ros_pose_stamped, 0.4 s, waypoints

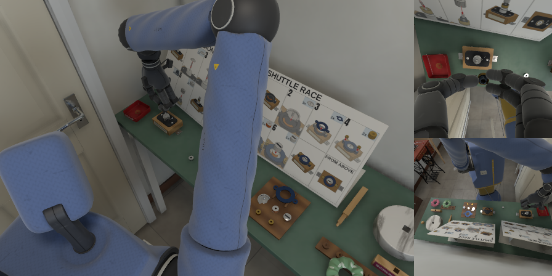R 631 208 139, 1 0 -100, -32 -95 0, 13, tips 0 -20 159, 15 15 160, -15 16 160. Base. Camera -47 -351 930, 57 32 -76, 42 -90 -6
pose: {position: {x: 0.6315, y: 0.2081, z: 0.1389}, orientation: {x: 0.986, y: -0.164, z: 0.003, w: 0.001}}
gripper: {position: 0.0126}
thumb: {thumb_x: 0.0000, thumb_y: -0.0197, thumb_z: 0.1585}
index: {index_x: 0.0152, index_y: 0.0146, index_z: 0.1600}
middle: {middle_x: -0.0152, middle_y: 0.0163, middle_z: 0.1604}
base: {forward: 0.0000, left: 0.0000, turn_left: 0.000}

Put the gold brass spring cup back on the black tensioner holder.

pose: {position: {x: 0.6451, y: 0.2235, z: 0.1256}, orientation: {x: 0.985, y: -0.171, z: 0.004, w: -0.003}}
gripper: {position: 0.0000}
thumb: {thumb_x: 0.0000, thumb_y: -0.0168, thumb_z: 0.1573}
index: {index_x: 0.0152, index_y: 0.0126, index_z: 0.1590}
middle: {middle_x: -0.0152, middle_y: 0.0134, middle_z: 0.1591}
base: {forward: 0.0000, left: 0.0001, turn_left: 0.000}
